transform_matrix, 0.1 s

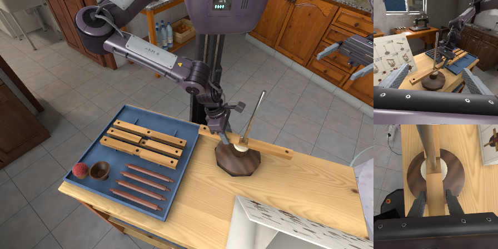R 433 -30 114, 21 40 -89, 89 -46 0, 40. L 376 292 361, 30 -92 -26, -95 -31 0, 110. Base. Camera 830 -241 690, -63 9 -77, 13 99 1
right matrix: 0.410 0.888 0.209 0.433 0.793 -0.460 0.400 -0.030 0.451 0.001 -0.892 0.114; gripper: 0.040
left matrix: 0.079 -0.951 0.299 0.376 -0.243 -0.310 -0.919 0.292 0.967 0.000 -0.256 0.361; gripper: 0.110
base: 0.000 0.000 0.000

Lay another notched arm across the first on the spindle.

right matrix: 0.410 0.888 0.209 0.432 0.793 -0.460 0.400 -0.032 0.451 0.001 -0.892 0.120
left matrix: 0.080 -0.951 0.299 0.376 -0.244 -0.310 -0.919 0.292 0.967 0.000 -0.256 0.361
